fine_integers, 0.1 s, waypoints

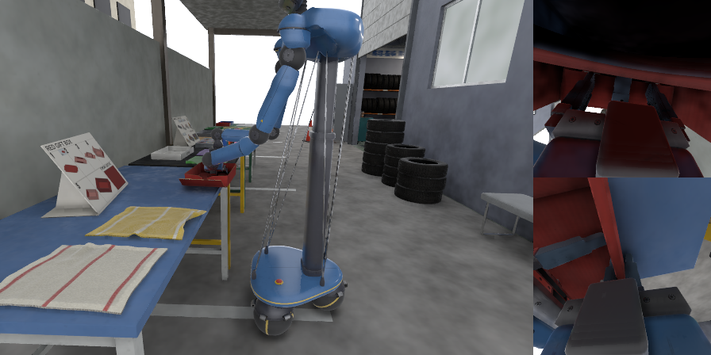R 457 -169 815, 0 -5 -100, -6 -100 5, 14. L 457 -145 822, -5 -87 -48, 100 -6 0, 94. Base. Camera 196 1505 1232, -2 -97 -26, -100 1 3
45707,-16874,81536,30896,-896,88,1404,45707,-14513,82177,16252,15315,-9605,9359,0,0,0

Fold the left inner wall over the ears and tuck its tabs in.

45965,-17038,81311,30896,-896,86,16,45958,-14677,81952,16209,15460,-9553,9361,22,0,2
